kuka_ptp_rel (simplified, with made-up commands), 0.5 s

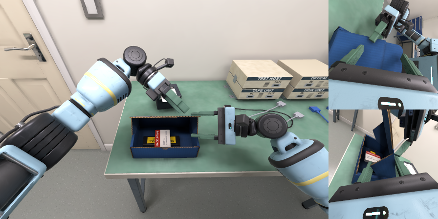R joints 56 37 -26 106 99 -54 84, 531 -109 123, 27 93 -25, 70 -1 71, 59. L joints 102 4 -54 53 114 -95 158, 543 -59 186, -49 -70 -52, -72 0 69, 106. Torso joints 381. Base. Head -1 42. Camera 207 -1 488, 74 -1 -67, -1 -100 0

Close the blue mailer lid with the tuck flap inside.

R: PTP_REL {A1 -0.09, A2 -0.06, A3 0.03, A4 0.01, A5 0.06, A6 0.02, A7 -0.33}
R: GRIP(53.4)
L: PTP_REL {A1 -2.96, A2 4.32, A3 -0.65, A4 12.37, A5 -4.53, A6 5.64, A7 0.21}
L: GRIP(102.5)
